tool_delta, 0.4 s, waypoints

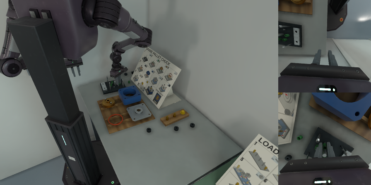R -173 783 1143, 0 100 0, -56 0 -83, 15. L -448 668 1084, 0 100 0, -91 0 -41, 23. Base. Camera 1590, -1 61 79, 100 2 0

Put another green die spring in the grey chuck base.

R500500519500500500486 L500500500 B500500500
